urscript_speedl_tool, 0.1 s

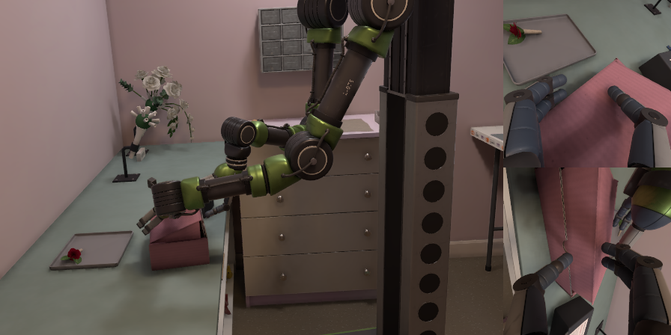R -164 497 1367, -71 68 -17, -65 -73 -21, 40, tips 0 -29 145, 12 28 147, -12 28 147. L -294 520 1339, -54 62 57, 60 -20 78, 58, tips 0 39 146, 12 -37 147, -12 -37 147. Base. Camera 614, -1 27 96, 100 5 0

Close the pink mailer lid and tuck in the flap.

speedl(in_tool([0.007, -0.076, 0.039, 0.00, 0.00, 0.00]), a=5) # right
rq_move(173) # right
set_thumb([0.000, 0.000, 0.000]) # right
set_index([0.000, 0.000, 0.000]) # right
set_middle([0.000, 0.000, 0.000]) # right
speedl(in_tool([0.000, 0.000, 0.000, 0.00, 0.00, 0.00]), a=5) # left
rq_move(133) # left
set_thumb([0.000, 0.000, 0.000]) # left
set_index([0.000, 0.000, 0.000]) # left
set_middle([0.000, 0.000, 0.000]) # left
set_base([0.000, 0.000, 0.00])
